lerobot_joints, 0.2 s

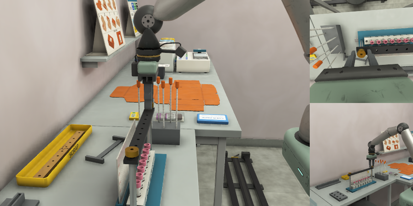R joints -4 23 1 98 -1 58 5, 549 48 178, 0 0 -100, -3 100 0, 36. Torso joints 533. Camera 451 895 442, 9 -95 -30, -100 -9 0
{"j1.pos": -4.4, "j2.pos": 23.3, "j3.pos": 1.4, "j4.pos": 98.3, "j5.pos": -0.8, "j6.pos": 58.5, "j7.pos": 4.5, "grip.pos": 32, "t1.pos": 532.9}

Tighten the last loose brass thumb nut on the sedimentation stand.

{"j1.pos": -0.3, "j2.pos": 23.4, "j3.pos": 6.7, "j4.pos": 98.3, "j5.pos": -3.3, "j6.pos": 58.5, "j7.pos": -20.0, "grip.pos": 32, "t1.pos": 532.9}
